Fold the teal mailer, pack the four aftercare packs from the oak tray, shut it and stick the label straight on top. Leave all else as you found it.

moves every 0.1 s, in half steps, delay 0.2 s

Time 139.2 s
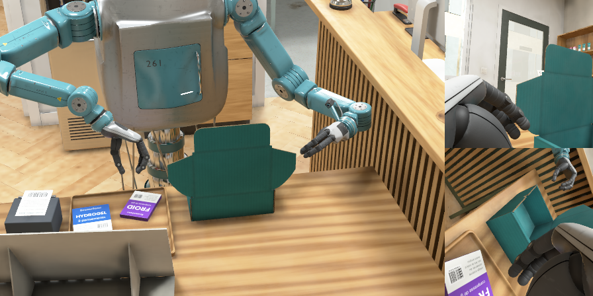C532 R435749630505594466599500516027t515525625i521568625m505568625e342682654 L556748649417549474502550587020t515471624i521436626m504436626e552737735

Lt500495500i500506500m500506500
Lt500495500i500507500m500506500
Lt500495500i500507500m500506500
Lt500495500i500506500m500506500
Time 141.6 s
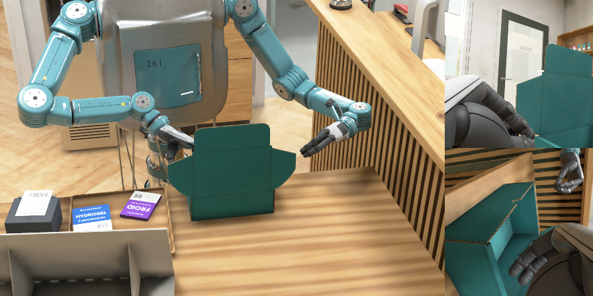C532 R474759631510575434599497512029t515525625i521569625m505569625e376710643 L556748649417549474502550587000t514459624i521449626m504450625e552737735

R505546459t500504500i500498500m500497500
R504538466t500506500i500495500m500495500e509504501
R503526475
R501514487t500505500i500495500m500495500
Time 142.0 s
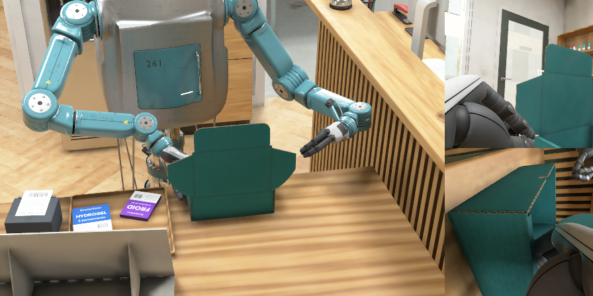C532 R475769622509575434599498511026t516526625i521568625m505568625e378712644 L556748649417549474502550587000t515459624i521449626m504450625e552737735

Rt500504500i500495500m500495500
Rt499505500i500495500m500495500
Rt499505500i500495500m499495500
R500508500t500505500i500495500m499495500
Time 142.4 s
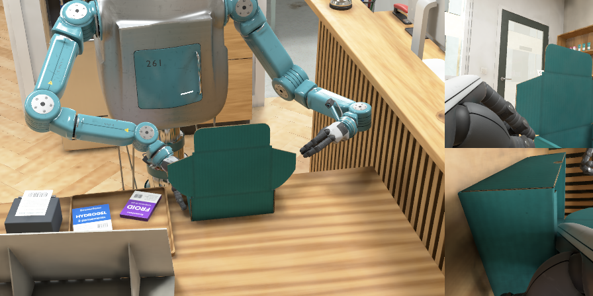C532 R475772620509574434599498512014t516532625i521561625m505562626e378712644 L556748649417549474502550586000t515459624i521449626m504450625e552737735

R500516500t500505500i500495500m500494500
R498520501t501503499i500498499m500499499
R498520501t501508497i499497498m500498498
R498520501t502513495i499494497m500497498
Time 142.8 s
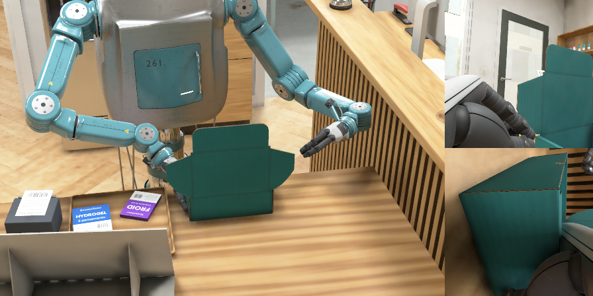C532 R475773620510574434599497512006t514535625i522557626m504557626e379713645 L556748649417549474502550586000t515459624i521449626m504450625e552737735

Rt503515495 L502500499
Rt503514496i500494498
hold
hold
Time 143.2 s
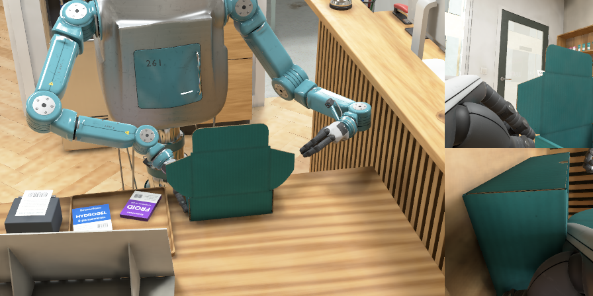C532 R475774620509575435599497511005t513536624i521556625m504557625e379713645 L556748650417549474502550586000t515459624i521449626m504450625e552737735

R497500499t502507498i500497499m500498499
R497486499t500500499i499500500m500499500
R500486500t500499500i500501500m500501500
R500490500t500498500i500501500m500502500
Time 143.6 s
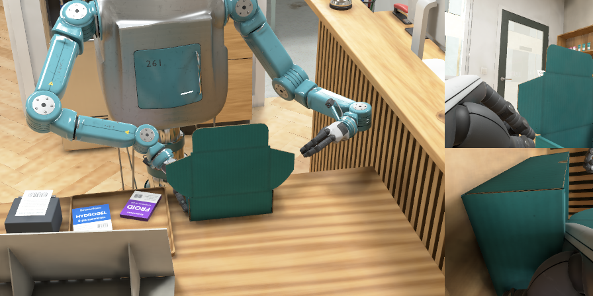C532 R475773620509575435599498511006t513536624i521556625m504557625e379712644 L556748649417549474502550587000t515459624i521449626m504450625e552737735

Rt500498500i500502500m500503500
R499496503t500498500i500503500m500503500
R498478520t501492500i500509500m500508500
R495460535502500499500t501491500i500510500m500509500
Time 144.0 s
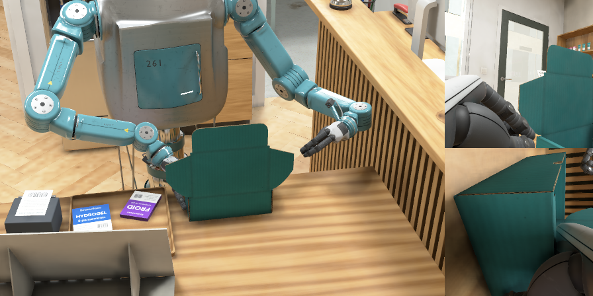C532 R475772620509575434599498512011t513533624i521559625m504560625e378712644 L556748649417549474502550586000t515459624i521449626m504450625e552737735

R495452536512498502500t501493500
R496454532524498505500t501497500e498450473
R496456528531498507500
R497454525535496507500
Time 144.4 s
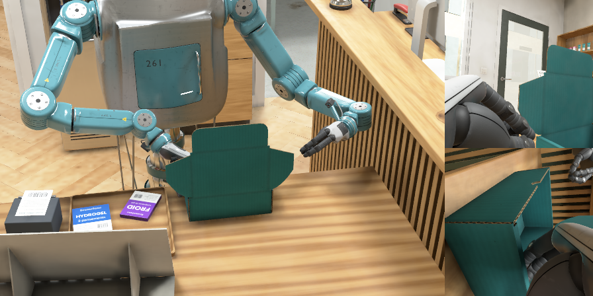C532 R474763627509580441599498512029t514525625i521568625m504569625e376706642 L556748649417549474502550586000t515459624i521449626m504450625e552737735

R498452520538496508500
R498454516535498507500i500501501
R499470507521498504500
R499488503
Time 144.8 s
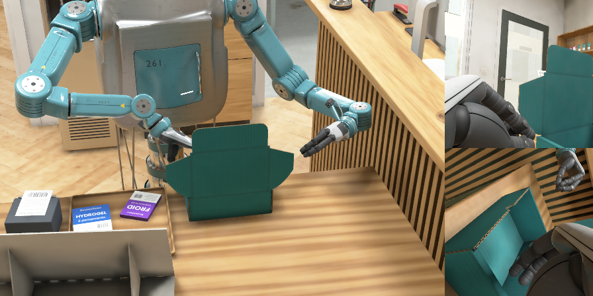C532 R473754633505593463599500514029t515524625i521569625m504569625e377694636 L556748649417549474502550586000t515459624i521449626m504450625e552737735

hold
hold
hold
Rt500493501i500510500m500504500
Rt499474501i500525498m500521500
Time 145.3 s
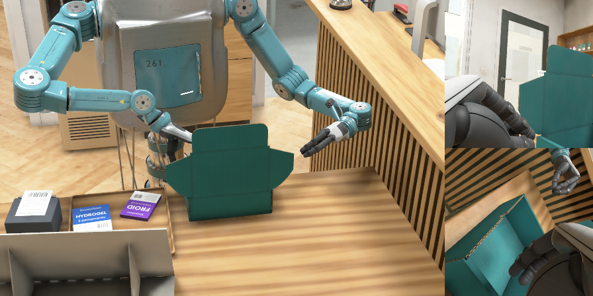C532 R473752633505594466599500515030t515524625i521570626m504569625e377692636 L556748649417549474502550586000t515459624i521449626m504450625e552737735

Rt499457495i500544491m500539495
Rt501450483i500547483m501551485
Rt501464482i500532485
Rt500480485i500518488
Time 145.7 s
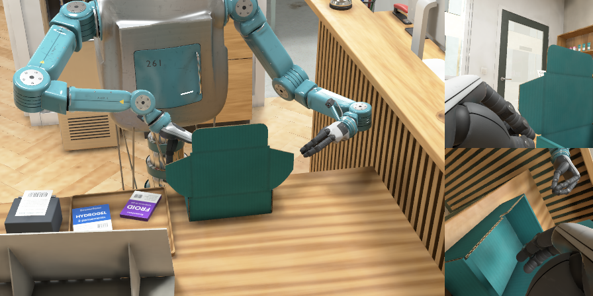C532 R473752633505594466599500515096t514484621i521612618m504607621e377692636 L556748649417549474502550586000t515459624i521449626m504450625e552737735

Rt501494494i500507495m500509494
Rt500498497m500505496
R495500498502502499500t500503503i500498502m500498502
R463502493504504500500t500509507i500491507m500490508
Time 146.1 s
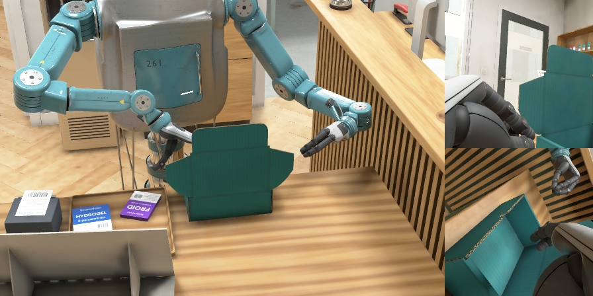C532 R473752633505594466599500515096t515464607i521629607m504629609e377692636 L556748649417549474502550586000t515459624i521449626m504450625e552737735

R431504489506508500500t500512510i500488510m500488510
R423504486513516499500t500511508i500488509m500488509
R429504485519522499500i500488508m500488508
R436504487523526499500t500504502i500487507m500488506
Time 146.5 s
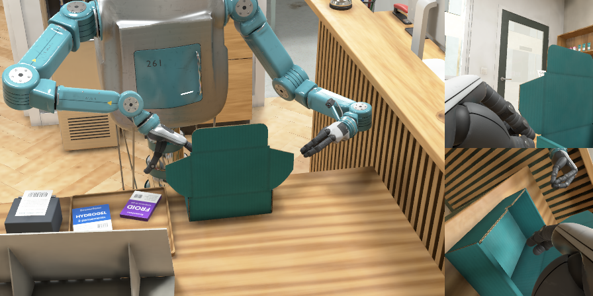C532 R461753631503596471600499508096t515475616i521618617m504617619e366691640 L556748649417549474502550586000t515459624i521449626m504450625e552737735

R438506486523526499500t500503501i500488506m500489504e449480523
R438508484523526499500t500504502i500495503m500495502e451480524
R439514484523526499500t500507504i500497502m500497501
R455534484522524500500t500508504i500498501m500498500
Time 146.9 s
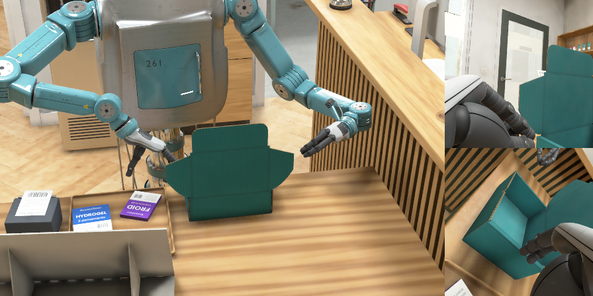C532 R448754629501599487599498489096t515481619i521605624m504604625e354687645 L556748649417549474502550586000t515459624i521449626m504450625e552737735

R472548485518522501500t500506503i500497501
R485534491511514500500t500506502
R497512497t500503501i500497501m500499500
R500502500500500500500t500509503i500494502m500496501
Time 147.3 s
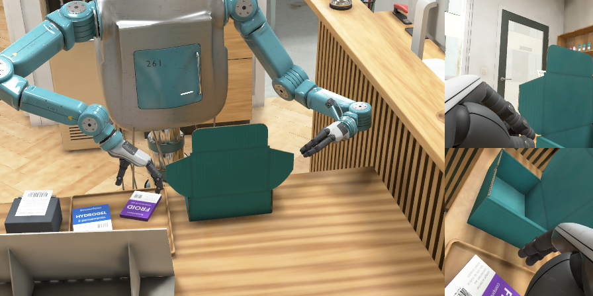C532 R441761627500600500597500474096t515489623i521603625m504603625e351689648 L556748649417549474502550587000t515459624i521449626m504450625e552737735

R500500500t500501500i501500500m499500500
Ri500502499m500501500
R500504500t500497499
R500524500m500501500
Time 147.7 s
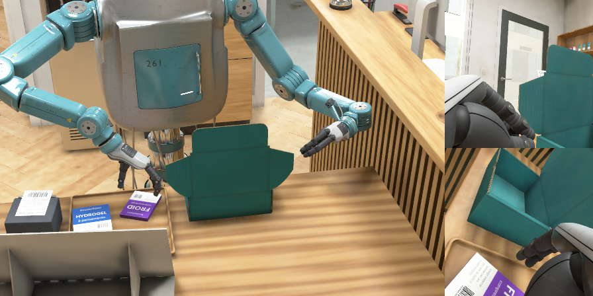C532 R441762627500600500597500474093t515493624i521601626m504601625e351689648 L556748649417549474502550587000t515459624i521449626m504450625e552737735

R501544502
R501554502
R501554502
R500538500
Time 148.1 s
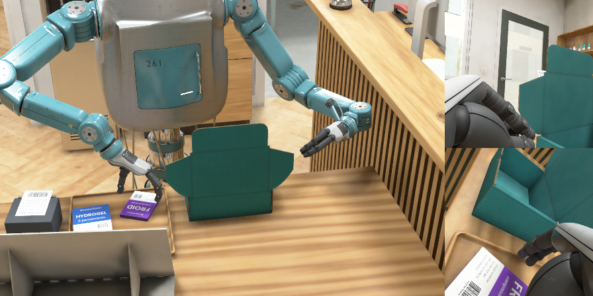C532 R441769627500600500597500474096t515492624i521602625m504602625e353693648 L556748649417549474502550587000t515459624i521449626m504450625e552737735

R500520500
R500508500
hold
hold
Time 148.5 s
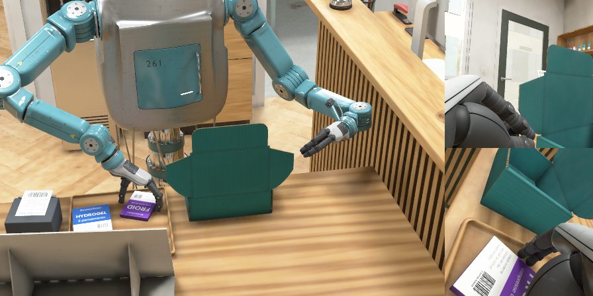C532 R441775627500600500597500474095t515492624i521602625m504602625e354696648 L556748649417549474502550586000t515459624i521449626m504450625e552737735

Rt500505501i500496501m500498500
Rt500510501i500490501m500492500
Rt500513500i500487500m500488500
Rt500511500i500490500m500488500
Rt500499500i500503500m500501500
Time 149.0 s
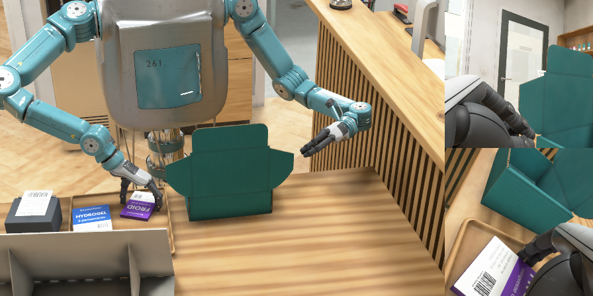C532 R441775627500600500597500474079t515500625i521593626m504596625e354696648 L556748649417549474502550586000t515459624i521449626m504450625e552737735

Rt500505501i500499501m500502500
Rt500513501i500494501m500501500
Rt500515501i500492501m500497500
Rt501514500i500490500m500494500
Rm500493500
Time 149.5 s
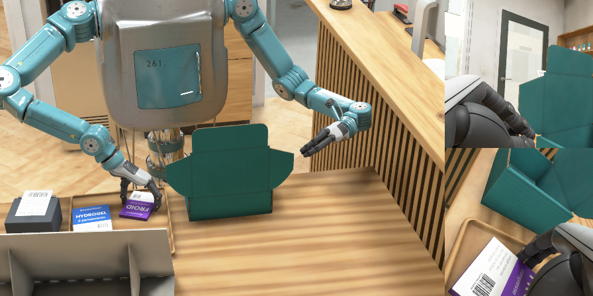C532 R441775627500600500597500474076t515503625i521593626m504595625e354696648 L556748649417549474502550586000t515459624i521449626m504450625e552737735

hold
Rt501514500m500494500
Rm500495500
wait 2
R500490500
R500472500
R502438504500496500500
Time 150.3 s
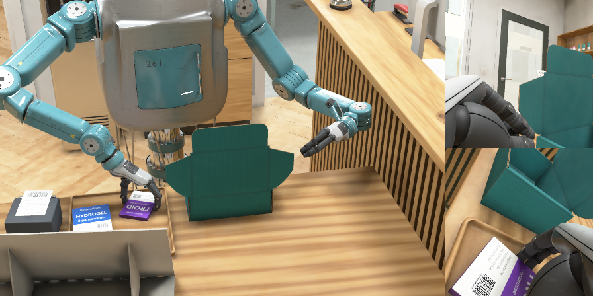C532 R441774627500600500597500474075t515503625i521592626m504593625e354696648 L556748649417549474502550587000t515459624i521449626m504450625e552737735

R507410508500490500500e489452494
R532406515500484500500e508454482
R558420522500480500500e535468469
R584446522500478500500e563484457
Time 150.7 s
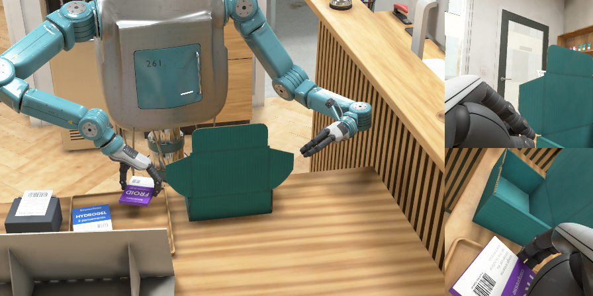C532 R443758629500600500598500480075t515503625i521592626m504593625e352688646 L556748649417549474502550586000t515459624i521449626m504450625e552737735

R600470518500478500500
R607488513502480499500
R607496508502480499500
R608498506500480500500
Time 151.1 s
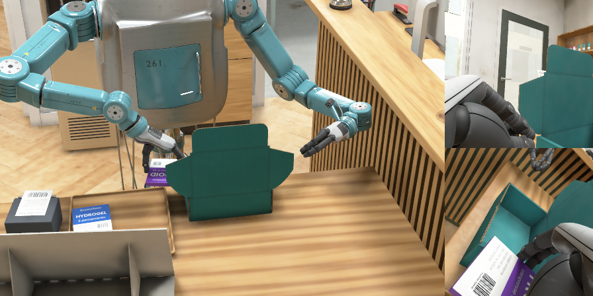C532 R463751633500600500600500496075t515503625i521592626m504593625e369687637 L556748649417549474502550587000t515459624i521449626m504450625e552737735

R610500505500480500500
R610506505499480498500e613508491
R605514503499484498500
R582544499497490499500
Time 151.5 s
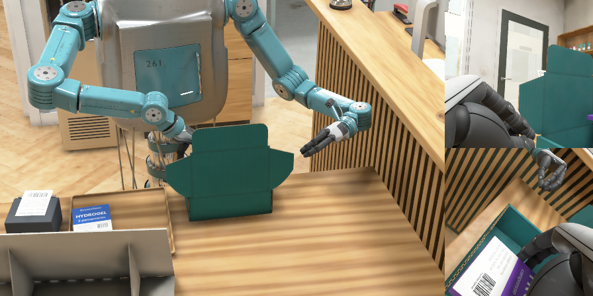C532 R487751634499600501599500511075t515503625i521592626m504593625e393689633 L556748649417549474502550587000t515459624i521449626m504450625e552737735

R556576499
R526598496
R507600495
R498574496e511538517
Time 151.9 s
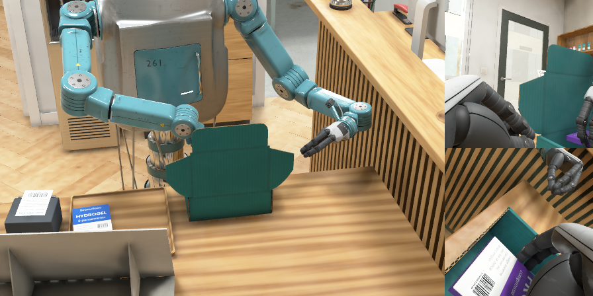C532 R500765634499600500599501516075t515503625i521593626m504593625e408698637 L556748649417549474502550587000t515459624i521449626m504450625e552737735

R497542499t500511501i499493501m500496500e506518509
R497518499t500504500i500498500m500499500e502506504
Rt500499500i500501500m500501500
Rt500499500i500502500m500502500
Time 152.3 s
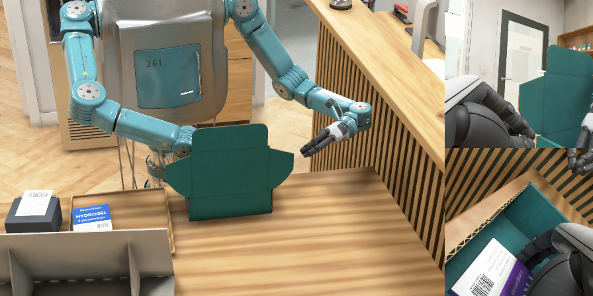C532 R500775633500600500599500516076t515502625i521593626m504593625e410703639 L556748649417549474502550586000t515459624i521449626m504450625e552737735

Rt500498500i500502500m500502500
Rt500498500i500502500m500503500
Rt500495500i500505500m500506500
Rt500494500i500505500m500507500
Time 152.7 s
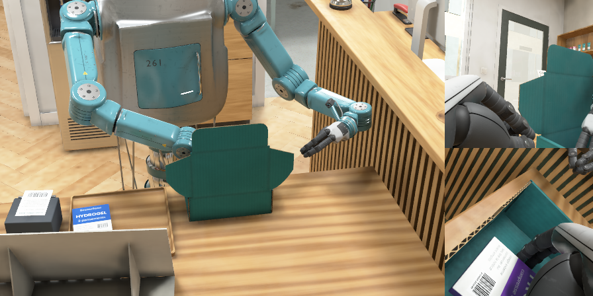C532 R500776633500600500599500516081t515500625i521596625m504596625e410703639 L556748649417549474502550586000t515459624i521449626m504450625e552737735

Rt500495500m500507500
hold
Rm500503500
hold
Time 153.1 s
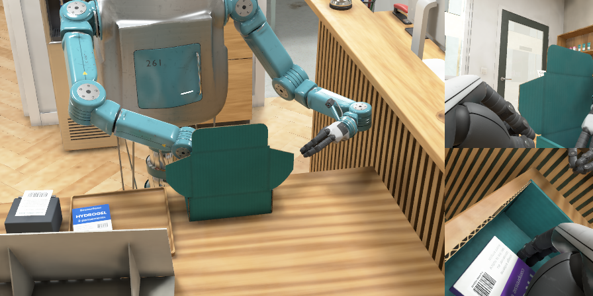C532 R500776633500600500599500516094t515493625i521601625m504603625e410703639 L556748649417549474502550586000t515459624i521449626m504450625e552737735

Rm500501500
Rm500499500
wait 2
R501456502t500493498i500507498m500506500
R496414506t500488495i500512495m500513496
R481400506t500483492i500515492m500515493
R460414503501502502500t500484491i500512492m500513491e451446475
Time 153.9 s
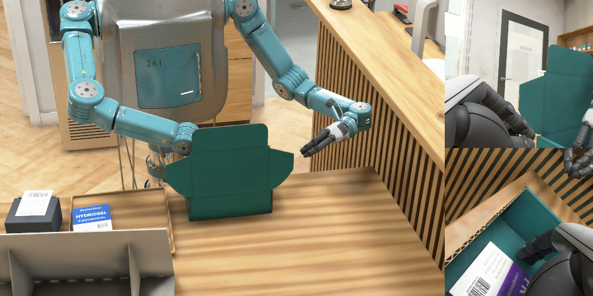C532 R500767634500600500599500516096t515488623i521607624m504609624e408699637 L556748649417549474502550586000t515459624i521449626m504450625e552737735

R442440500503512501500t500489493i500511493m500508493e434454481
R430466498502524499500t498495496
R423486497502532499500t500498498
R423494497500536500500i500501499
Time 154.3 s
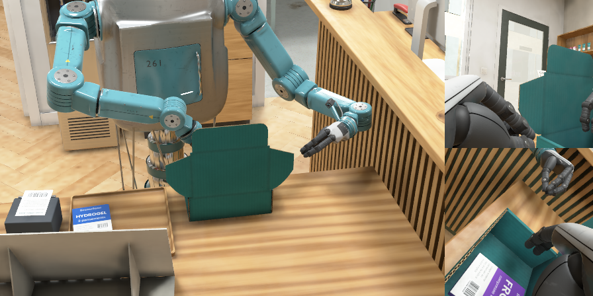C532 R488753634500600500600500507096t515472614i521621615m504622615e394689633 L556748649417549474502550586000t515459624i521449626m504450625e552737735

R423498497501536502500
R423498497501536502500
R424498494500536500500
R424498494500536500500
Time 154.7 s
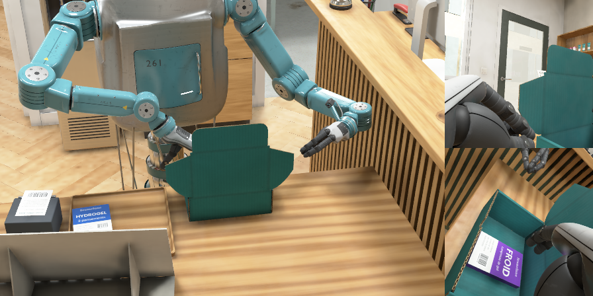C532 R472752633500600500598500480096t515472613i521622614m504622615e377689635 L556748649417549474502550586000t515459624i521449626m504450625e552737735

R424498494503538501500
R425498491503538501500
R426500487501536502500e438494529
R426500483498536501500
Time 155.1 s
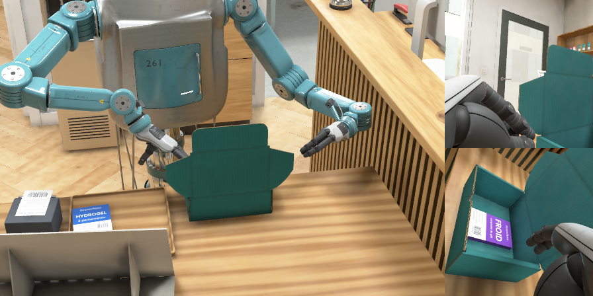C532 R455751632500600500589500454096t515472613i521622614m504622615e361691642 L556748649417549474502550586000t515459624i521449626m504450625e552737735

R426500478500536500500
R426500476501536502500
R427500475501536502500
R429502475500536500500
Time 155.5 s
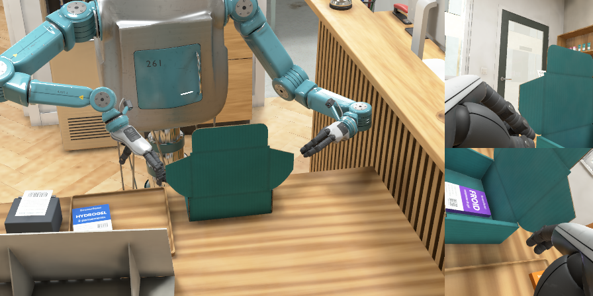C532 R439751627500600500573500432096t515472613i521622614m504622615e349689649 L556748649417549474502550586000t515459624i521449626m504450625e552737735

R429502473500536500500
R427500474501536502500
R429500473501536502500
R430500472500536500500
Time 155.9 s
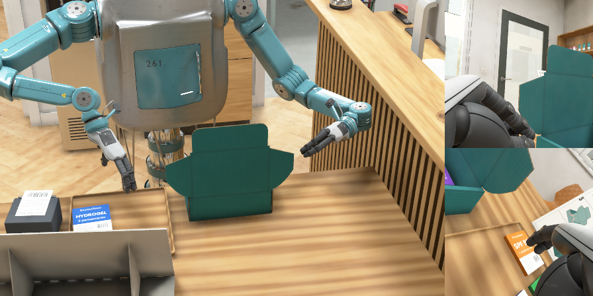C532 R424752622500600500552500415096t515472613i521622614m504622615e340688657 L556748649417549474502550586000t515459624i521449626m504450625e552737735

R438504465500536500500e482486518
R450512458498536501500
R471540466498528501500
R492564480500520500500
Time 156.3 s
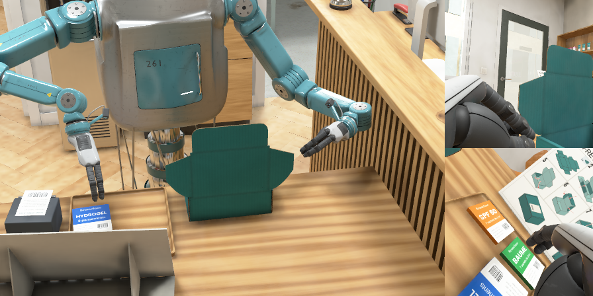C532 R410753615500600500527500404096t515472613i521622614m504622615e336685662 L556748649417549474502550586000t515459624i521449626m504450625e552737735

R501548491
R501518497
hold
hold
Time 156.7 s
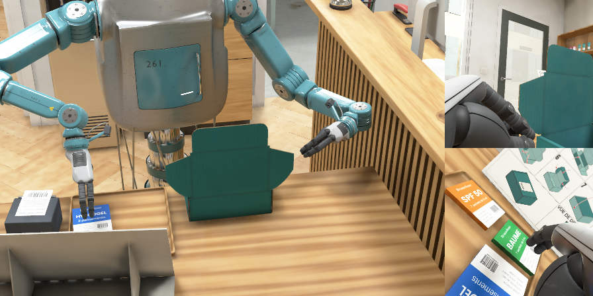C532 R409762612501600500519500402096t515472613i521622614m504622615e339690660 L556748649417549474502550587000t515459624i521449626m504450625e552737735

R506522498501496502500t500503502i500497502m500498502
R510546494501494502500t500502501i500498501m500499500
R509556494500494500500t500506503i500496502m500498501
R503552497t500502502i500499501
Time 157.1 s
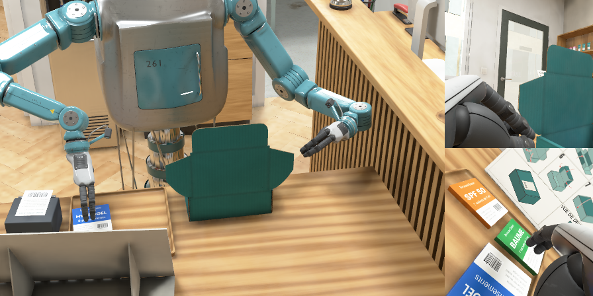C532 R410766611500600501521501402096t515473614i521620615m504621616e340692659 L556748649417549474502550587000t515459624i521449626m504450625e552737735

R500538500t500503501i500498501m500498501
R501522502t501506503i500495503m500497502
R500508504t500499499i500501500m500501500
R497502510t500502501i500498501m500499500
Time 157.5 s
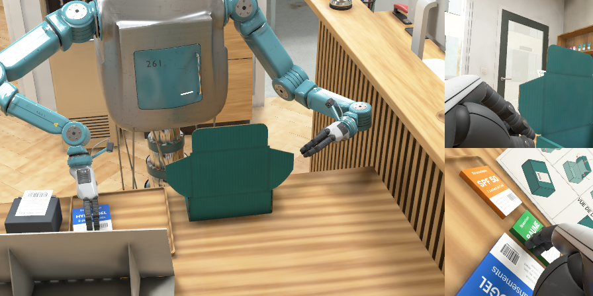C532 R411775611500600501522500403096t515478617i521617617m504619617e342696658 L556748649417549474502550587000t515459624i521449626m504450625e552737735

R495500515e494492502
R496500512t500503502i500496502m500498501
R500504504t500497499i500501500m500500502
R501508497m500500501
